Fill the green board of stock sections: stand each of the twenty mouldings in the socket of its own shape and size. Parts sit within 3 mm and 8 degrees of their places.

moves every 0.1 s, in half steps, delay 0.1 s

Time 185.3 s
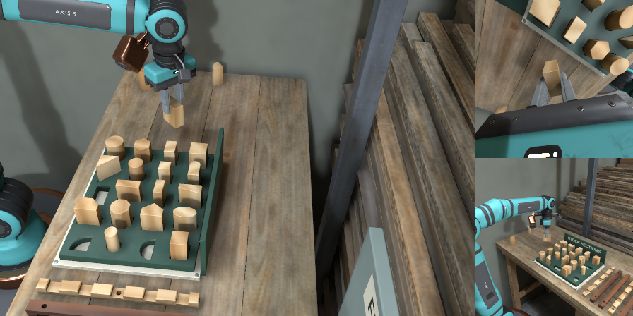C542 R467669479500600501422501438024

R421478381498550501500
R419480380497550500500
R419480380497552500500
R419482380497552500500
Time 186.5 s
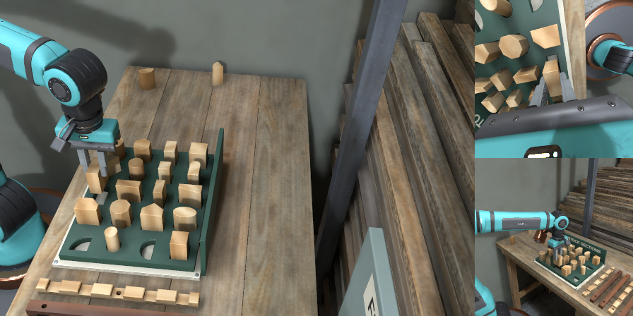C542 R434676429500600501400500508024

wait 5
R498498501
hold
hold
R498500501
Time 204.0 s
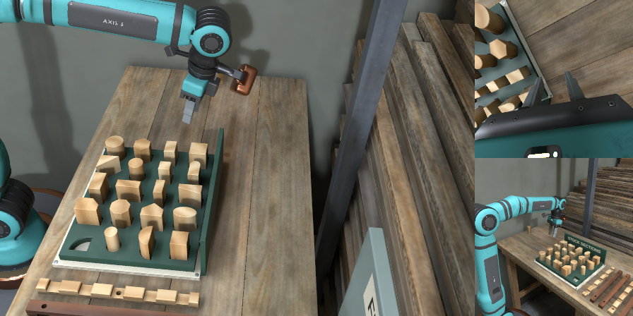C542 R480673483478597507533500594042

R523504639506580508500
R525504637507580505500
R525502637505578503500
R525502637504578502500
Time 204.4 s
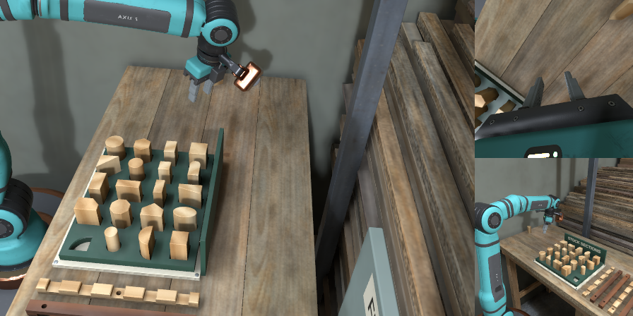C542 R484674506480596520571501570042

R525502637503580500500
R526504636502580499500
R526504636502580499500
R527506633502578499500
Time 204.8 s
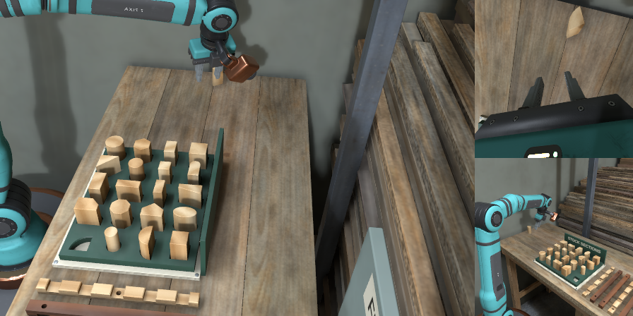C542 R489674528490596527595501532042

R523510623502572499500
R519512606502562499500
R515516578502546499500
R511520551502530499500
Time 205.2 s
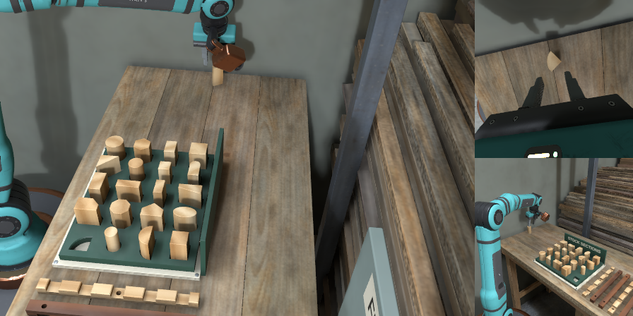C542 R493676549502596529600500491042

R506514526502516499500
hold
R498500501
hold
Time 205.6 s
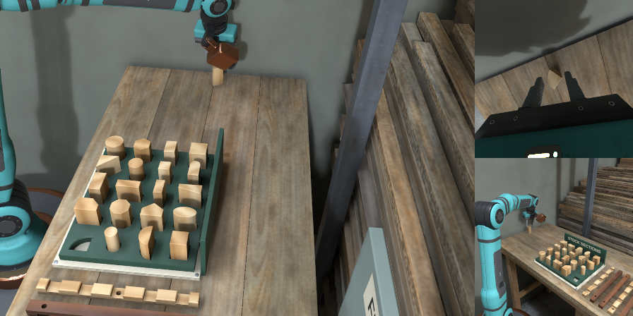C542 R494679556507596528597500477042

hold
hold
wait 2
R498496494
hold
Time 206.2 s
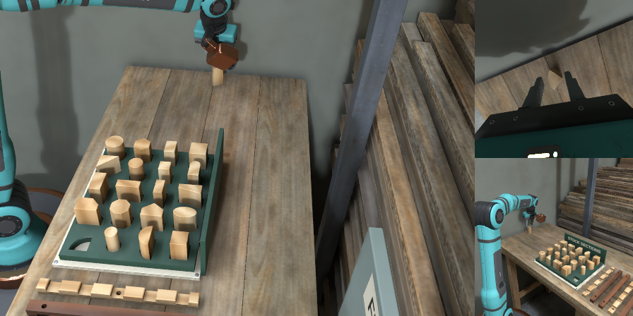C542 R494679556507596529597500477042

hold
hold
hold
R499516498500502500500
R500534500500504500500
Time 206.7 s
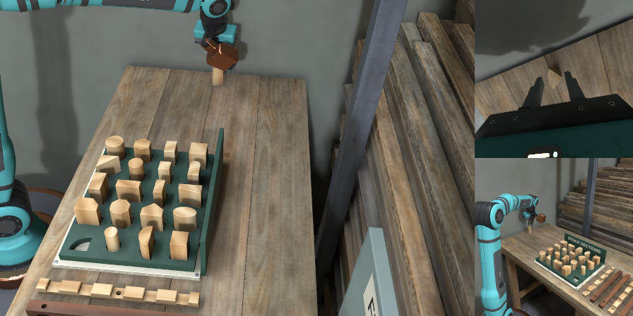C542 R494679555507596529597500477042

R500542500
R500536500502504499500
R496524498
R496514498
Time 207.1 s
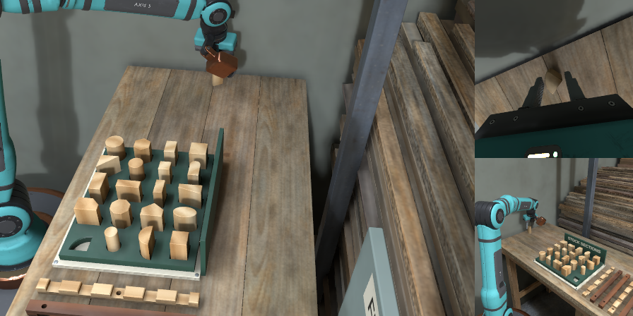C542 R495686556507596529597500475042

R497506497500500500500
R499502498
hold
hold
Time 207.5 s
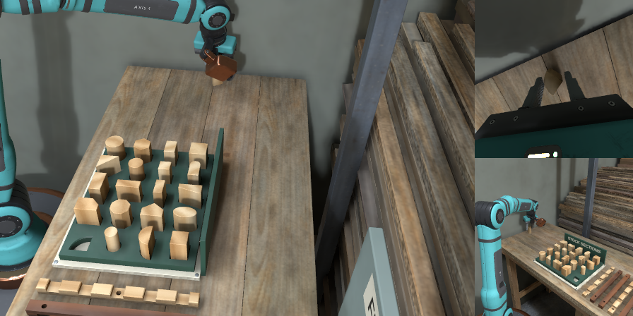C542 R494687556508595529597500475042

hold
R499498498500500500460
R499498498500500500460
R499498498500500500460
R497496497500500500490
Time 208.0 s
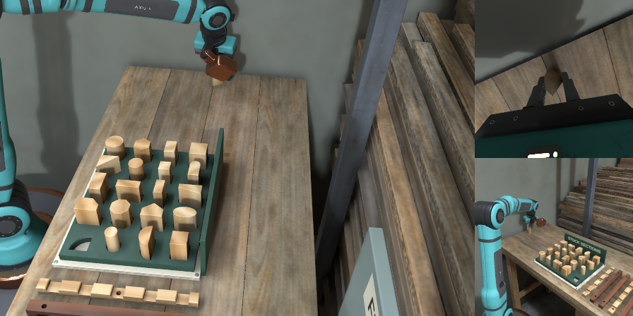C542 R495687556507596529597500475031

R497496497500500500490
R497496497500500500490
hold
R497498500
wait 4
R499476498
R496454495
R489428478502502499500
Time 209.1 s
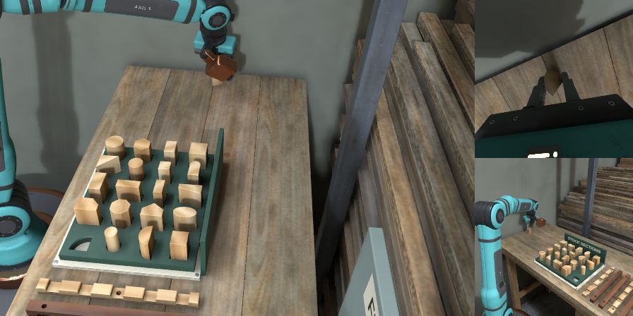C542 R494687556507596529597500475031

R482416453502506499500
R468424420500508500500
R459442394500512500500
R452464376500512500500
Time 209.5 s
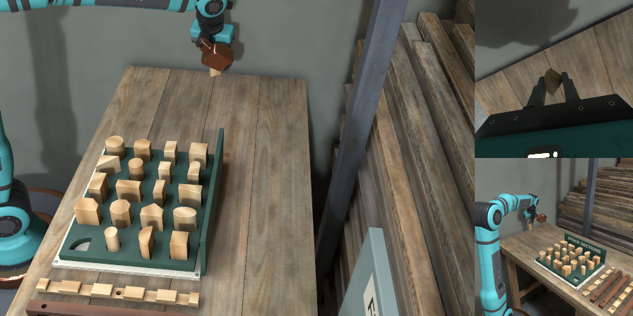C542 R492675550508595529596500472031

R449478369500514500500
R449486366498514501500
R449490366498516501500
R449492366498514501500
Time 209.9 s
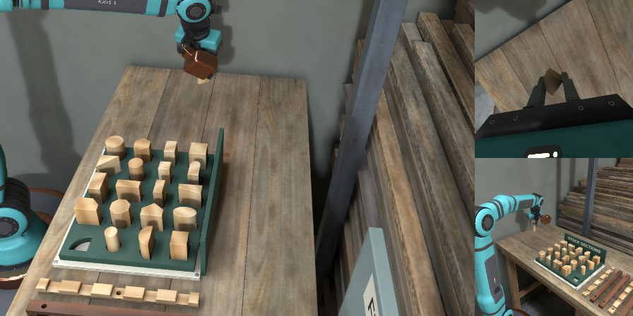C542 R484670529510595529594500465031

R446492365500514500500
R446490365497514500500
R448490364497516500500
R449492366497516500500
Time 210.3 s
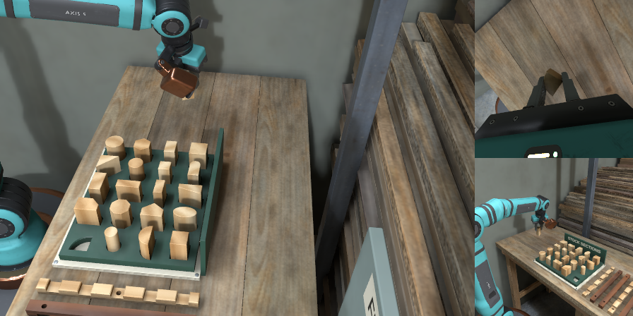C542 R476669507512595528591501458031

R449492366498514501500
R449492366498514501500
R449490366498514501500
R448492367497516500500
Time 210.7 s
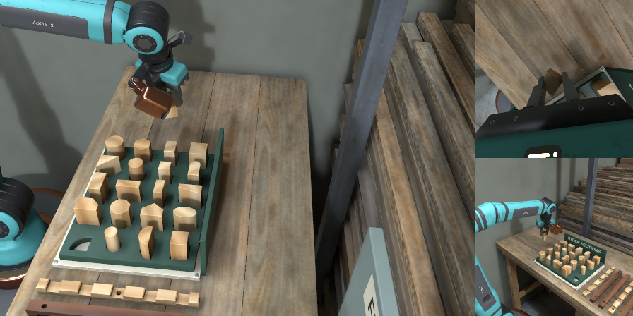C542 R467668485515595527587501450031

R448492367497514500500
R448490367497514500500
R449492366498514501500
R449492366498516501500
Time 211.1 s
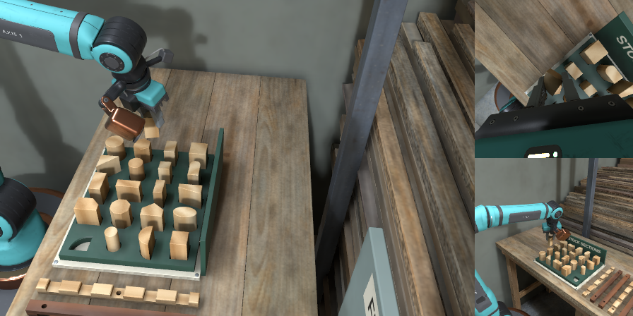C542 R459667463517595525582501443031

R448492364498516501500
R448492364497514500500
R448492364497514500500
R449492366498514501500
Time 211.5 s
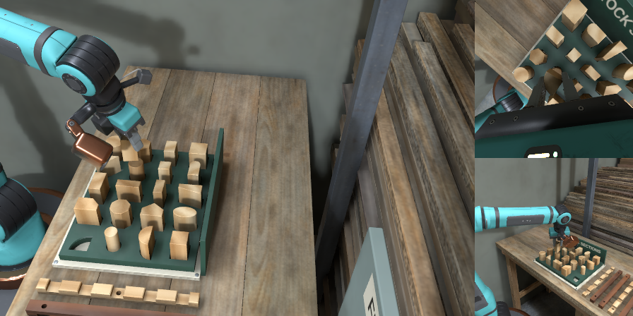C542 R450666441519595524577501436031

R449492366498516501500
R449494366498516501500
R449498366498514501500
R450514370498514501500
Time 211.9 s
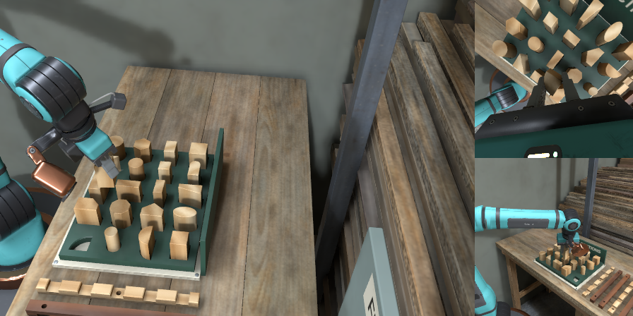C542 R442665419521595522571501430031

R454536378498512501500
R464560406498510501500
R475574435498508501500
R486570467
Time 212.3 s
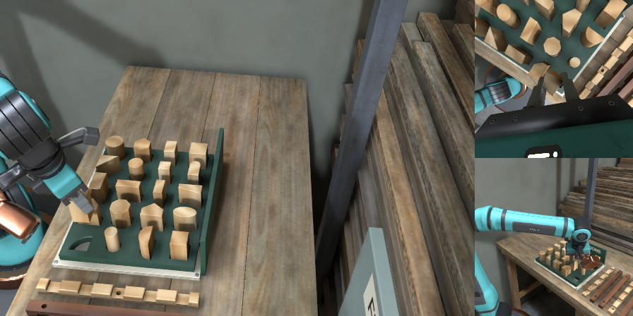C542 R434669399522595521566501425031

R493556485
R497532497
hold
hold
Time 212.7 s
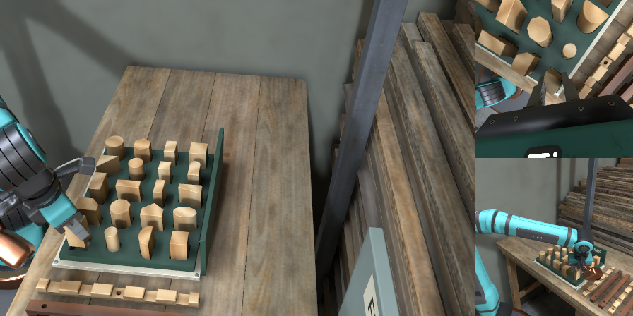C542 R433679395522595520564501424031

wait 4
R498498504
hold
hold
hold
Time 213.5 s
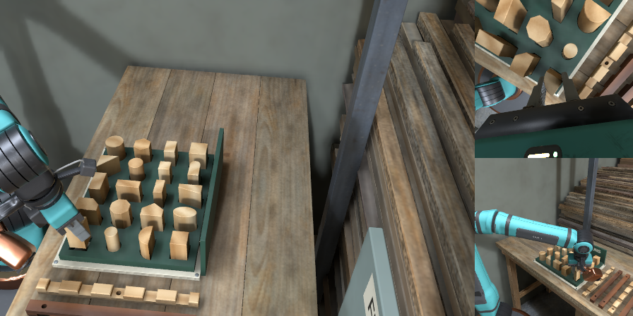C542 R433680395522595520565501424031

hold
R498500501
hold
R498504501500502500500
R498508501
R498510501
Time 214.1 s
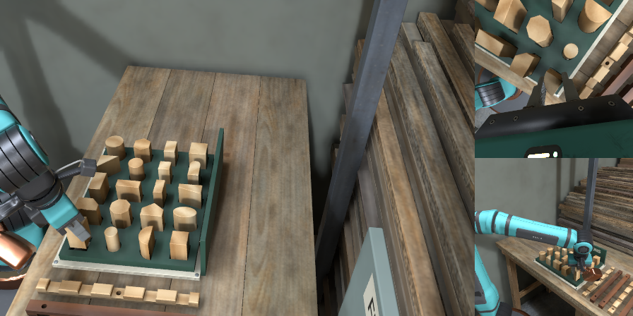C542 R433680395522595520564501423031

R498512501
R497512500
R497512500
R497512500
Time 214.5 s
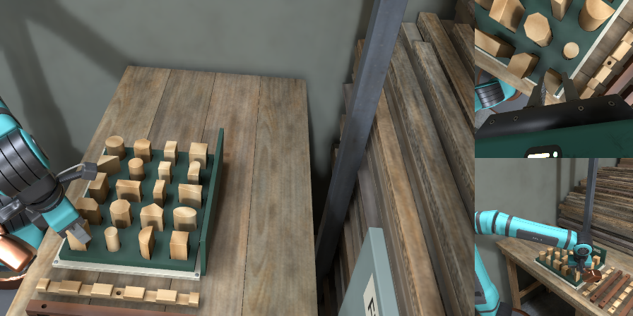C542 R433683395522596520564501423031

R498514501
hold
R498506501
hold
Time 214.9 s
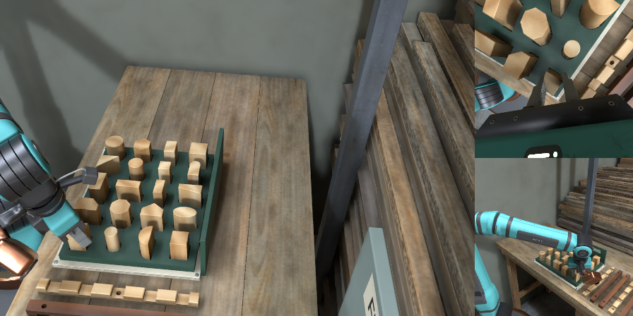C542 R433685395522595520564501423031

hold
R498498501
hold
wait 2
R498498501500500500515
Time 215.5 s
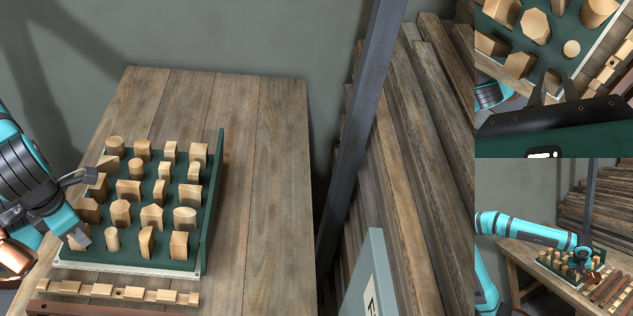C542 R433685395522596519564501423031

hold
hold
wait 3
R497480500492500506500
R497458500487500513500
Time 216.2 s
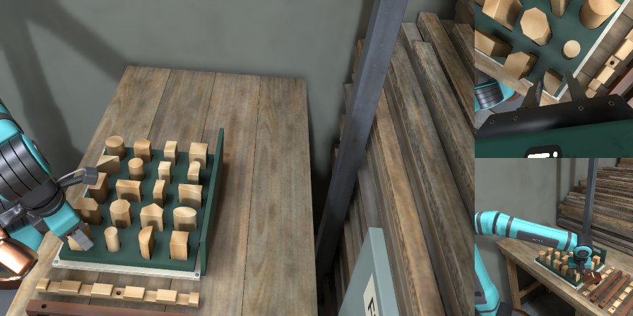C542 R433685395522596520564501423046

R497424500482500520500
R496400501481500521500
R489380506479500522500
R482372512481500521500
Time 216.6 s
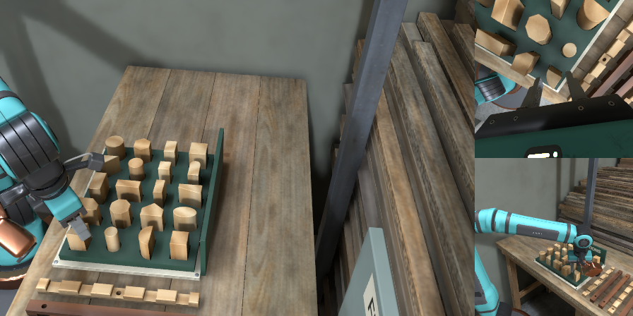C542 R433675395513598512564500423046

R468384524484500518500
R460404533489500515500
R460432533493500511500
R468454527
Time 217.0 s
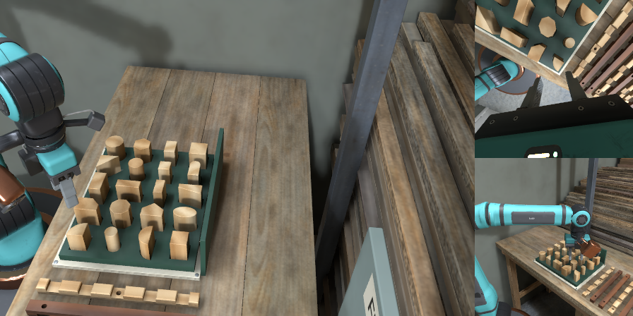C542 R429656398502600502564500423046

R481476515
R491488508
hold
hold
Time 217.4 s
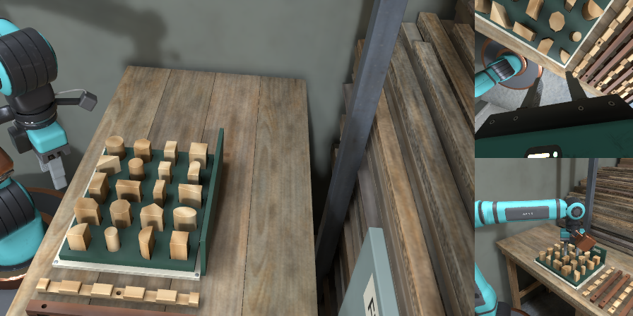C542 R425651401500600500564500423046

hold
hold
hold
hold
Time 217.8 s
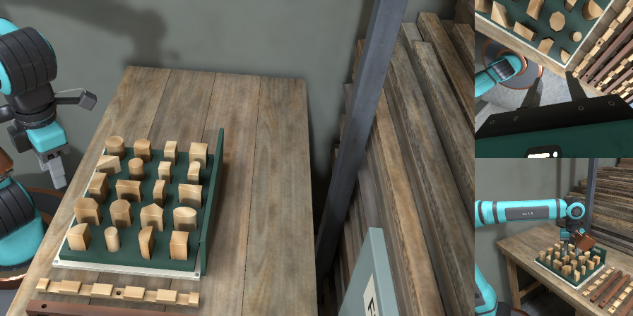C542 R425650401500600500564500423046

hold
hold
hold
hold
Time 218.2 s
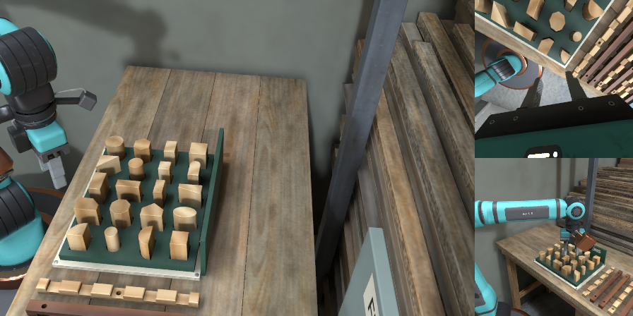C542 R425650401500600500564500423046

done
